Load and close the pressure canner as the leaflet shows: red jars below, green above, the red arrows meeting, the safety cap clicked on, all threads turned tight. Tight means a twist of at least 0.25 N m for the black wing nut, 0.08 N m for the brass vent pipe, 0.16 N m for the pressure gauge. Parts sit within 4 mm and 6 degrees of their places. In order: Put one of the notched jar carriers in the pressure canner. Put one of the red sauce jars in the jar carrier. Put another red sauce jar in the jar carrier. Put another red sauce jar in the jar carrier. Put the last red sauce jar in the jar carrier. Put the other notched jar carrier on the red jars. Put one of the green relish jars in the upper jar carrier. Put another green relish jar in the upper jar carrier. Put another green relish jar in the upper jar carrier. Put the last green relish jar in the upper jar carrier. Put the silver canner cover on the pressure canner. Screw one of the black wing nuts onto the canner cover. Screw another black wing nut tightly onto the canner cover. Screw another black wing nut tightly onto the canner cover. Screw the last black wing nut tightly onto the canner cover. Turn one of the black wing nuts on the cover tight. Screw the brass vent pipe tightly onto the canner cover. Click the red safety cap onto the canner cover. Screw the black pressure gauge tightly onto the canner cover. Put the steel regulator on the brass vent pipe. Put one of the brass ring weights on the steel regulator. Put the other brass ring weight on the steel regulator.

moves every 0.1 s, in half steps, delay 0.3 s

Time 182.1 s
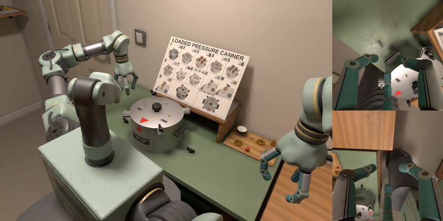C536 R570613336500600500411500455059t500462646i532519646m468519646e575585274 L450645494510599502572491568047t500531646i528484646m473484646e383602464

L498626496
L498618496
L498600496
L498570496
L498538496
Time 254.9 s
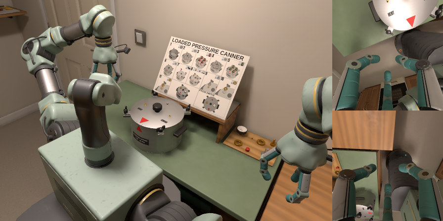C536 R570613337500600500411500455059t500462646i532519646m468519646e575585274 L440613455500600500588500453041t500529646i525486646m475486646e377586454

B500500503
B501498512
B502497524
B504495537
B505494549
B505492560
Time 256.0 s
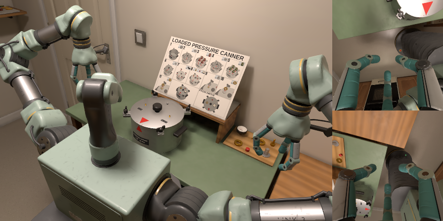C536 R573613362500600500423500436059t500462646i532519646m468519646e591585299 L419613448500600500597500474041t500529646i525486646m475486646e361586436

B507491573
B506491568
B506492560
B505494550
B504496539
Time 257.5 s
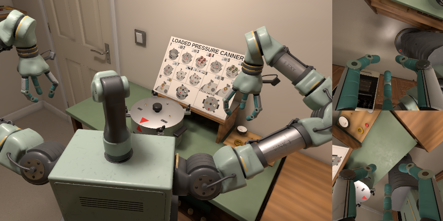C536 R562613410500600500457500410059t500462646i532519646m468519646e605585364 L387613424500600500599500517041t500529646i525486646m475486646e338586385

R627528529503534501500t500511497i487492496m513492496e519540479
R621546544503536501500t500496502i505503502m495503502
R606566559500536500500
R592578569500536500500t500494502
R583586573502536499500
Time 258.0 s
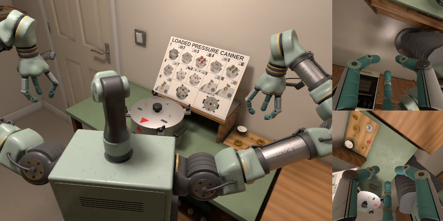C536 R584616414499600501440500420035t500473645i521512644m479513644e608590357 L387613424500600500599500517041t500529646i525486646m475486646e338586385

R581588574504536498500
R581588572504536498500
R580588575504536500500
R580588575504536500500
R579588577504536500500
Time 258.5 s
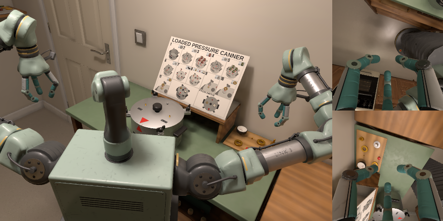C536 R604633429498600501421499438050t500467647i529516646m471517646e611600363 L387613424500600500599500517041t500529646i525486646m475486646e338586385

R578588576504536498500
R575590575504534498500
R568598569504532498500
R557606558504528500500
R541606539
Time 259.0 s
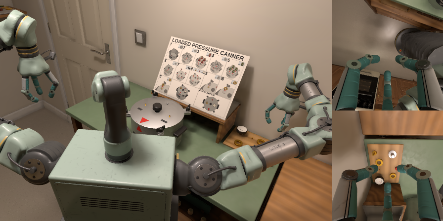C536 R621652445498600503408500461050t500467647i529516646m471517646e610605374 L387613424500600500599500517041t500529646i525486646m475486646e338586385

R523596523
R508564509
R502530504502502499500
R498506501
hold
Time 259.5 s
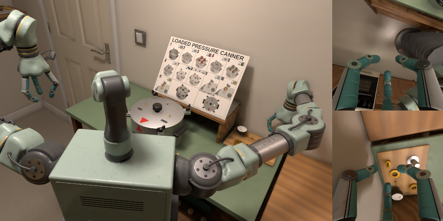C536 R632674455499600504403500475050t500467647i529516646m471517646e607614386 L387613424500600500599500517041t500529646i525486646m475486646e338586385

Rt500499500
hold
R497506499t500505500i496498500m504497500
R496522500
R494538501t500505500i496498500m504497500
R494544501500498500500t500505500i496498500m504498500
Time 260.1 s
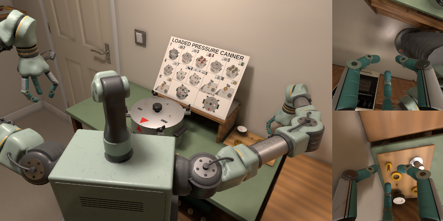C536 R632676455499600505403501476050t500467647i529516646m471517646e607616386 L387613424500600500599500517041t500529646i525486646m475486646e338586385

R496546500t500505500i496498500m504498500
R497544497t500505500i496498500m504498500
R497538497t500505500i496497500m504498500
Rt500505500i496497500m504498500
Rt500505500i496497500m504498500
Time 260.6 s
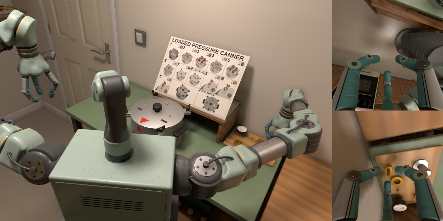C536 R631684456499600505403501475036t500475647i523513646m477513647e607619387 L387613424500600500599500517041t500529646i525486646m475486646e338586385

Rt500505500i496498500m504497500
Rt500505500i496498500m504497500
Rt500505500i496498500m504497500
Rt500501499i500501500m501500499
Rt500505497i494497497m507496496
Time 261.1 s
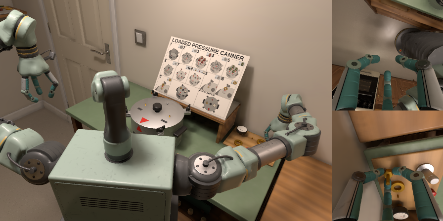C536 R631689456499600505403501475022t500483647i518510646m483510647e607621387 L387613424500600500599500517041t500529646i525486646m475486646e338586385

Rt500510495i488493494m513493493
Rt500513494i484491492m516491491
Ri485491492
R499492498
R499486498
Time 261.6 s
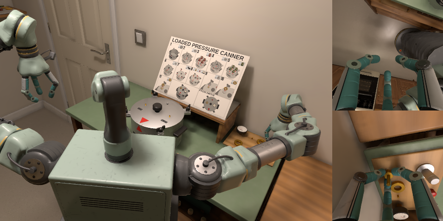C536 R631689456499600505403500475016t500486646i515509646m485508646e607621387 L387613424500600500599500517041t500529646i525486646m475486646e338586385

R499476498
R490462496500492500500
R473446494500480500500
R451434492500462500500
R430430488500442500500
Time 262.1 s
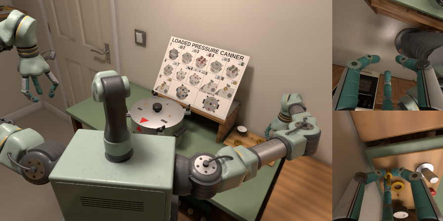C536 R631688456499600505403500475015t500487646i514509645m485508646e607621387 L387613424500600500599500517041t500529646i525486646m475486646e338586385

R414430487500426500500e504462479
R406432483500418500500
R402432485500416500500
R404432484498416501500i487490492m516493491
R402432485498416501500
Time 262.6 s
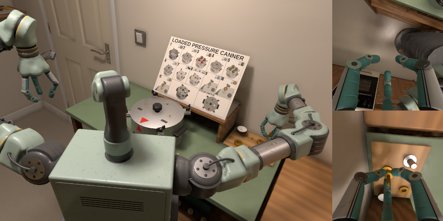C536 R621675455498600505415501447015t500487646i514509645m485508646e609615382 L387613424500600500599500517041t500529646i525486646m475486646e338586385

R402432485498416501500
R402432485500416500500
R404432484501416502500
R404432484501416502500
R404432484499416503500
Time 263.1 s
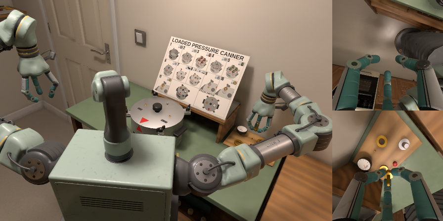C536 R600662452496600502462500408015t500487646i515508645m486508646e608608380 L387613424500600500599500517041t500529646i525486646m475486646e338586385

R402432485500416500500
R402432485500418500500
R402434485500418500500
R403436487498416501500
R400440490498416501500
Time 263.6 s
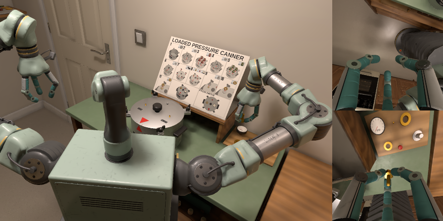C536 R580648449495600500523501403015t500487646i515508645m486508646e605599383 L387613424500600500599500517041t500529646i525486646m475486646e338586385

R396446496498416501500
R392454502501416502500e443446550
R389464510501416502500
R389476519501416502500
R389488525500416500500
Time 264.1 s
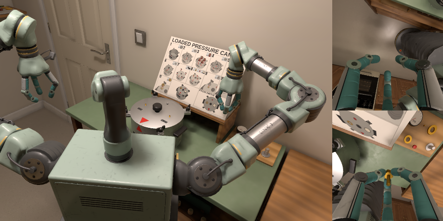C536 R559635447497600496575500433015t500487646i515508645m486508646e597589390 L387613424500600500599500517041t500529646i525486646m475486646e338586385

R390500534500416500500
R392508537500416500500
R394514541501418502500
R396518542501418502500
R397520544501416502500
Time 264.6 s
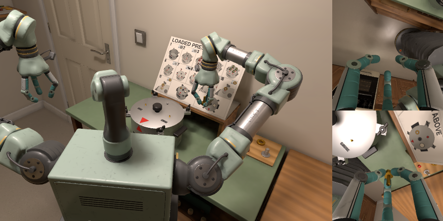C536 R535631452500600495599500490015t500487646i515508645m486508646e583580403 L387613424500600500599500517041t500529646i525486646m475486646e338586385

R397520544501416502500
R397520544501416502500i486490492m515493492
R397518544501416502500
R397520544500416500500
R397520544500416500500
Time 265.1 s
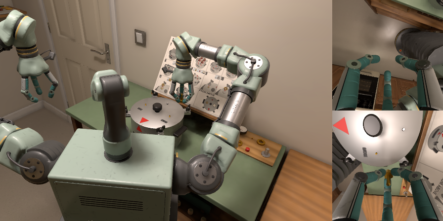C536 R513635461502600495587500549015t500487646i515508645m486508646e564579417 L386613424500600500599500517041t500529646i525486646m475486646e338586385

R399520543500416500500
R398518541501416502500
R405522538501422502500
R418526533503434501500
R443524524503452501500
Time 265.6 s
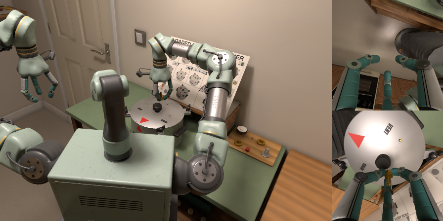C536 R491639472505600496543501590015t500487646i515508646m486508646e542581428 L386613424500600500599500517041t500529646i525486646m475486646e338586385

R471516513
R491504504501488502500
hold
hold
hold
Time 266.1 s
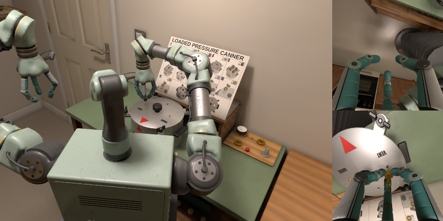C536 R475644479505600499500501600015t500487646i515508646m486508646e525585432 L386613424500600500599500517041t500529646i525486646m475486646e338585385

hold
R502502495
R504506494
R507510491499500503500
R507510491
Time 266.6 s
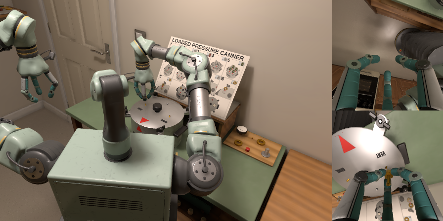C536 R474645479505600499498501600015t500487646i515508646m486508646e524586432 L386613424500600500599500517041t500529646i525486646m475486646e338586385

R507510491
R506510493499500503500
R504512494
R503512497
R502512495
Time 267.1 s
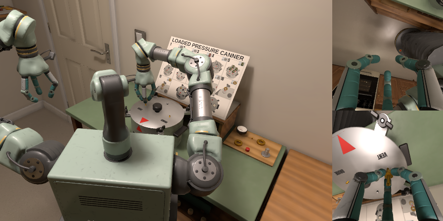C536 R475647478504600499498501600015t500487646i515508646m486508646e527587433 L386613424500600500599500517041t500529646i525486646m475486646e338586385

R503512497
R502512495
R503512497
hold
hold
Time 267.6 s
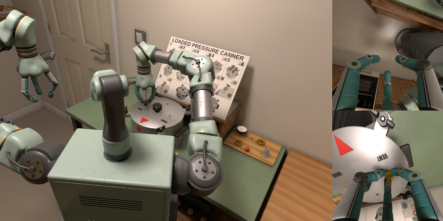C536 R475650477503600498498502600015t500487646i515508646m486508646e528588433 L386613424500600500599500517041t500529646i525486646m475486646e338586385

hold
R501498497502548499500i486491492m514493493
R501498497504596498500
R501498497506634498500t500511495i487492493m513494494
R504498498506644498500t500510495
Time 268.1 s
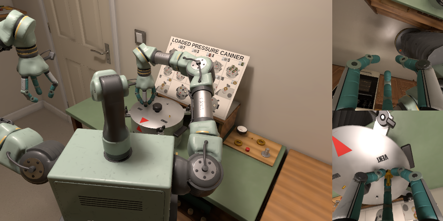C536 R475652477503600498499502600015t500487646i515508646m486508646e529589434 L386613424500600500599500517041t500529646i525486646m475486646e338586385

R504498498506648498500m512494494
R504498498506648498500
R504498498506650498500
R506498498506648499500
R506498498506648499500
